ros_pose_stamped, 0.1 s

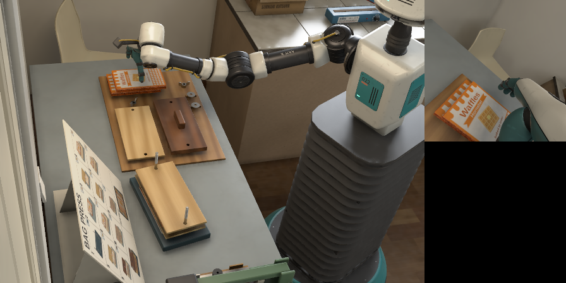R 509 -638 109, -1 -2 -100, -33 -94 2, 96, tips 15 -22 117, 21 116 118, 4 116 120, -13 117 115, -27 111 98. Base. Camera 1468 654 1251, -55 -51 -67, -75 65 12
pose: {position: {x: 0.5086, y: -0.6381, z: 0.1095}, orientation: {x: 0.986, y: -0.168, z: -0.001, w: 0.008}}
gripper: {position: 0.0960}
thumb: {thumb_x: 0.0153, thumb_y: -0.0221, thumb_z: 0.1174}
index: {index_x: 0.0212, index_y: 0.1159, index_z: 0.1182}
middle: {middle_x: 0.0040, middle_y: 0.1163, middle_z: 0.1197}
ring: {ring_x: -0.0127, ring_y: 0.1169, ring_z: 0.1154}
little: {little_x: -0.0271, little_y: 0.1108, little_z: 0.0976}
base: {forward: 0.0000, left: 0.0000, turn_left: 0.000}

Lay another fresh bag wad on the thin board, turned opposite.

pose: {position: {x: 0.4994, y: -0.6579, z: 0.0937}, orientation: {x: 0.979, y: -0.205, z: 0.000, w: 0.011}}
thumb: {thumb_x: 0.0152, thumb_y: -0.0222, thumb_z: 0.1174}
middle: {middle_x: 0.0040, middle_y: 0.1156, middle_z: 0.1195}
ring: {ring_x: -0.0127, ring_y: 0.1161, ring_z: 0.1159}
little: {little_x: -0.0278, little_y: 0.1140, little_z: 0.0949}
base: {forward: 0.0001, left: 0.0001, turn_left: 0.000}
